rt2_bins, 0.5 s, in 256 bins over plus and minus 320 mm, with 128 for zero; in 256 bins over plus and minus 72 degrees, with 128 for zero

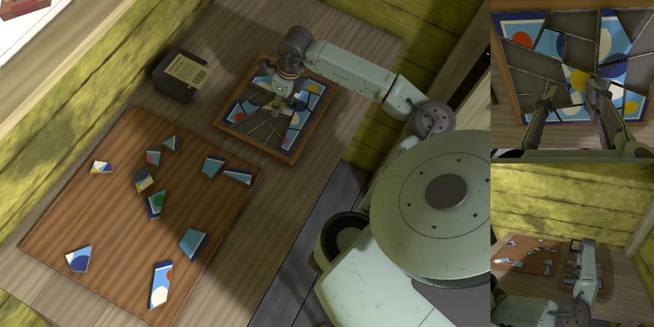R 639 -275 56, 0 0 -100, 25 -97 0, 46. Base. Camera 172 477 1267, 29 -39 -87, -70 -71 9

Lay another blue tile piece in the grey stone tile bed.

0 114 175 133 128 128 148 170 128 128 128
